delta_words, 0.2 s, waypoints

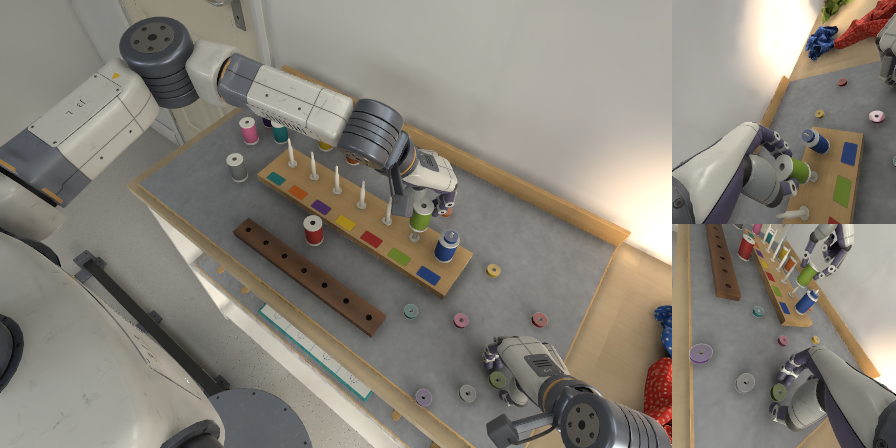R 249 647 146, 0 100 0, -10 0 99, 32, tips 15 23 124, 23 71 125, 7 70 125, -10 40 66, -22 39 60. L 144 545 405, 0 100 9, -98 2 -19, 29, tips 15 -23 124, 24 -66 126, 6 -67 125, -10 -43 56, -22 -42 51. Camera 672, -1 82 57, 100 2 0

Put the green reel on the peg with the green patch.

R right 0 close 1t500500500i500500500r500500500l500500500 L down 28 close 16t501491498i499505499m500505498r500501501l500500500
